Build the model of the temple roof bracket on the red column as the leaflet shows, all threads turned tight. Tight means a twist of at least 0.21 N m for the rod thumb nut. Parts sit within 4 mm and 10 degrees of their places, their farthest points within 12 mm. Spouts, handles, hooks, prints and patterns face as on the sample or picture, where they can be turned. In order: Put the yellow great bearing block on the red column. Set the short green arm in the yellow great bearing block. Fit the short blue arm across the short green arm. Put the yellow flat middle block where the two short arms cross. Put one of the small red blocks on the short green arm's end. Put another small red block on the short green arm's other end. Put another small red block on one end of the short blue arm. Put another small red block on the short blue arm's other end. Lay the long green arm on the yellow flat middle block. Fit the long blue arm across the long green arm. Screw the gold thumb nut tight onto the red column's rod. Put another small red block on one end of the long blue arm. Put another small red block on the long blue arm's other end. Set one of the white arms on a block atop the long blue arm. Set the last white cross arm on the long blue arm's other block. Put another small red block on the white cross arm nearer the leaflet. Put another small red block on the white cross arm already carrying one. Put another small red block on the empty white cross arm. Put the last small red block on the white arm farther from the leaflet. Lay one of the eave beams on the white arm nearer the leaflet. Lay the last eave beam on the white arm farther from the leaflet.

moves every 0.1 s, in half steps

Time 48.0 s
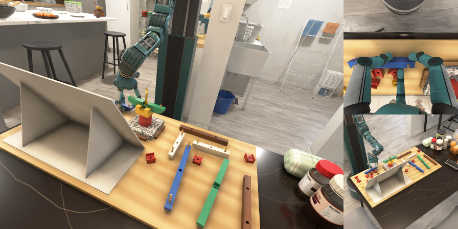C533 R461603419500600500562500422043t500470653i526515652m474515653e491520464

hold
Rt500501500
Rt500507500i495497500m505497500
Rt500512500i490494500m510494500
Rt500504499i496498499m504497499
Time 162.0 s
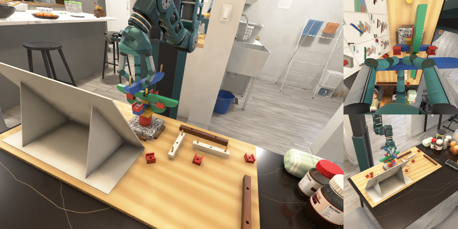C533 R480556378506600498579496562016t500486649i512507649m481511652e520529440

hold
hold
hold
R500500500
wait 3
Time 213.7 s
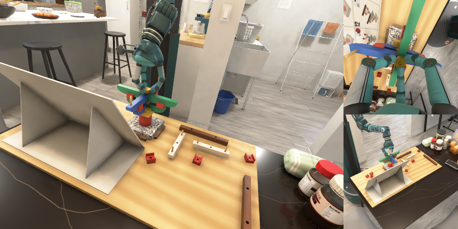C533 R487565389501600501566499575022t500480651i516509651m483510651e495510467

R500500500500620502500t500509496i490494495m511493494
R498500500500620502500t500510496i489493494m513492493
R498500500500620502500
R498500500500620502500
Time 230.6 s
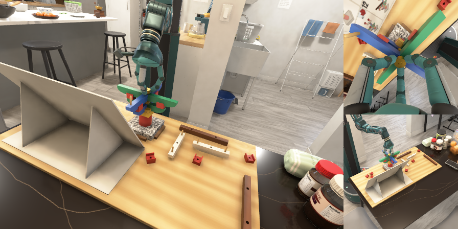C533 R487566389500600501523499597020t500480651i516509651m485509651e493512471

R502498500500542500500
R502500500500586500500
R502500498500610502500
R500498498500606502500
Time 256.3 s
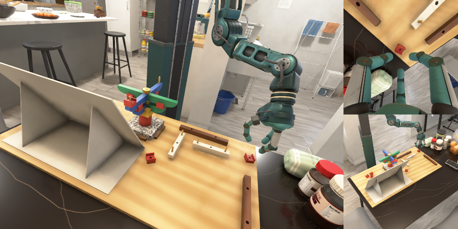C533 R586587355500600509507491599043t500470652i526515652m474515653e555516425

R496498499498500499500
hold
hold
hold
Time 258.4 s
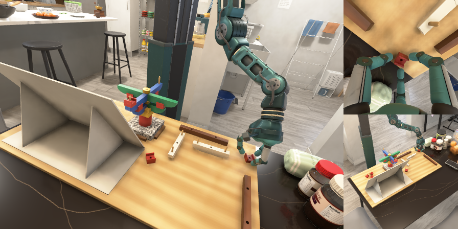C533 R584603354500600508508492599043t500470652i526515652m474515653e558515420

R500514500
R500510500
hold
hold
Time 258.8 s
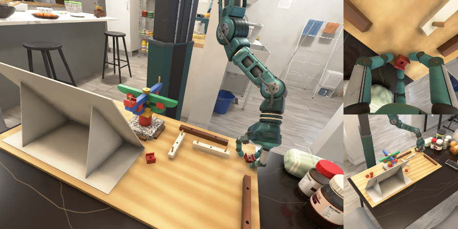C533 R585605354500600508508492599043t500471652i526515652m474515653e558514418

hold
Rt500504500i496498500m505497500
Ri491495500
Rt500504500m505497500
Rt500504500i496498500m505497500
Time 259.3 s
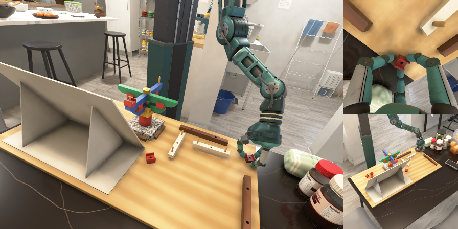C533 R585605354500600508508492599033t500473652i520512652m478513653e558514418

Rt500505500i501500500m501500500
Rt500505500
Rt500501499i497498499m504498498
Rt500504498i491495497m510494496
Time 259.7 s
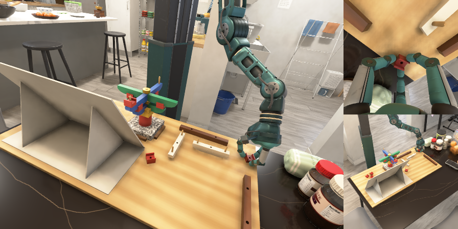C533 R585605355500600508508492599029t500478652i520512652m479512653e558514418

Rt500508496i485491493m515491493
Rt500510495i483490491m518490491
Rt500508496
Rt500506497
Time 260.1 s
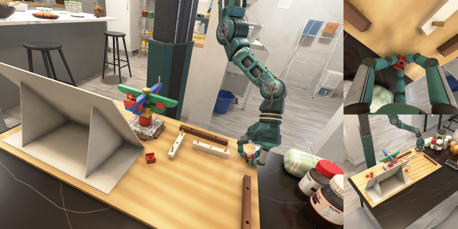C533 R585605355500600508508492599025t500482650i519511652m481511652e558514418

hold
Rm518490491
Ri483491492
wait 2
R500486500
R495470504500502500500
R479458515498508499500
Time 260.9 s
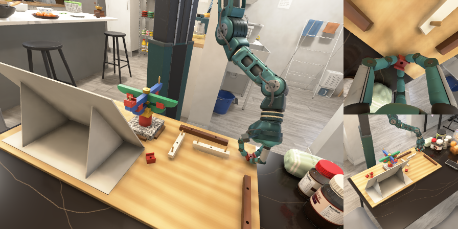C533 R584602355500600508508492599025t500482650i519511652m481511652e557515420

R458454528498514499500
R439450539498520499500
R426448547498526499500t500505498i482491491m518491491
R415444557498534499500
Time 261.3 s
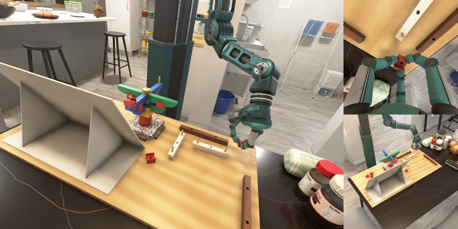C533 R573592362503600506521494598025t500482650i519511652m481511652e549518434

R407442561497540501500i482491491m518491491
R402442563499544502500i482491491m518491491
R400442566500548500500i482491491m518491491
R400444566500552500500i482491491m518491491
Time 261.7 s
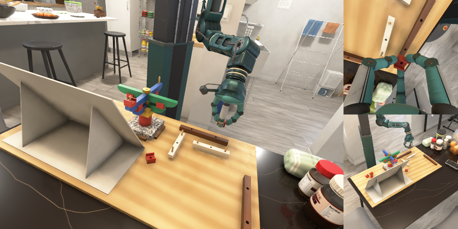C533 R554580374505600503549495587025t500482650i519511652m481511652e542519451

R399444563500556500500i482491491m518491491
R397440555498562499500i482491491m518491491
R396436547497566498500i482492491m518491491
R397438545497570498500i482492491m518491491
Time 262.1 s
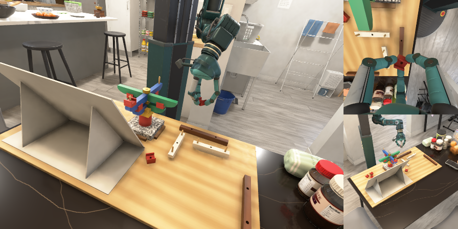C533 R534568386508600498580495559025t500482650i519511652m481511652e545517463

R398444550501572498500i482492491m519491491
R404452564504572498500i482492491m519491491
R410462575508570495500i482492491m519492491
R413466579508570495500i482492491m518492491
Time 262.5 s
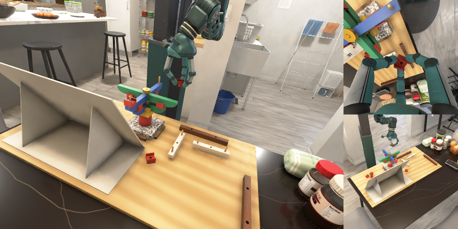C533 R515557398510599496599491514025t500482650i519511652m481511652e552517461

R414466570508568495500i482492491m518492491
R420472557508560495500i482492491m518492491
R430482545507550497500t500505498i482492491m519492491
R454504527504532498500i482492491m519492491
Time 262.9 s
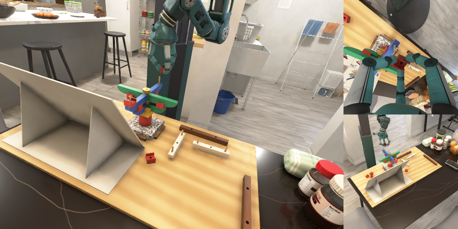C533 R499552411512599495595488472025t500482650i519511652m481511652e552518452

R478522512503516499500i482492491m519492491
R493520503i482492491m519492491
R499508502i482492491m519492491
Ri482492491m519492491
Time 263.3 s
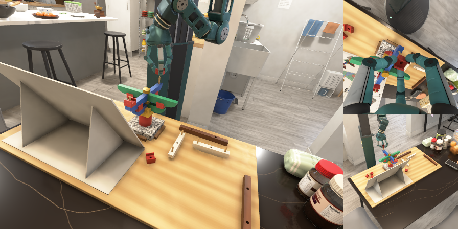C533 R496555412512599495593487465025t500482650i519511652m481511652e552519450

Ri482492491m519492490
Ri482492491m519492490
Ri482492491m519492490
Ri482492491m519492491
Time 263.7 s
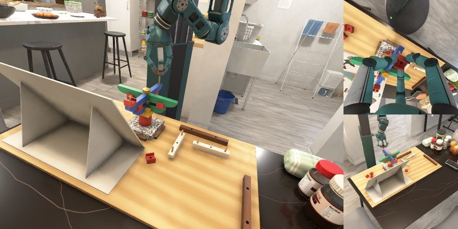C533 R496555412511599495593488466025t500482650i519511652m481511652e552519451

Ri482492491m519493491
Ri482492491m519493491
R499504502501502503500i482493491m519493491
R499508502502504504500i482493491m519493491
R501510503502504504500i481493491m519493491
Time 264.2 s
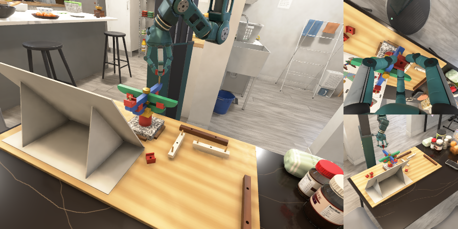C533 R496556413510599496593490464025t500482650i519511652m481511652e552518451

R500510500i481493491m519493491
R500512500i481493491m519493491
R500514500i481493491m519493491
R500516500i481493491m519493491
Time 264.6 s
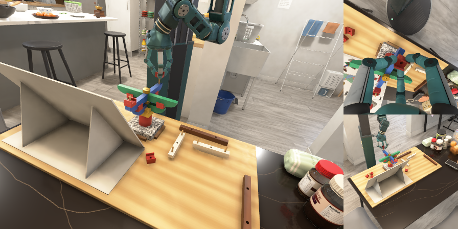C533 R496558413509600496593490463025t500482650i519511652m481511652e553518452

R500514500i481493491m519493491
R500510500i481493491m519493491
Rt500504499i481493491m519493491
Ri481493491m519493491
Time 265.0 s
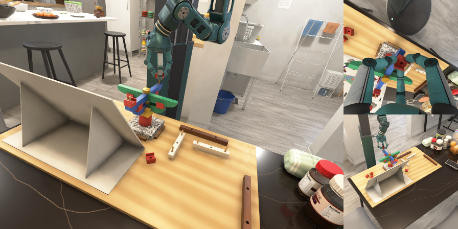C533 R496560413509600496593490463025t500482650i519511652m481511652e553518452

Ri481493491m519493491
R500506500i481493491m519493491
R500512500i481493491m519493491
R500518500i481493491m519493491
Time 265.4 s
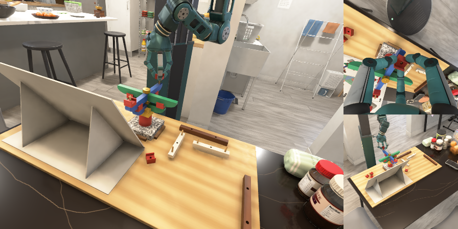C533 R496561413509600496593490463025t500482650i519511652m481511652e553518452

R500522500i481493491m520493491
R500522500i481493491m520493491
R500522500i481493491m520493490
R500524500i481493491m520493490
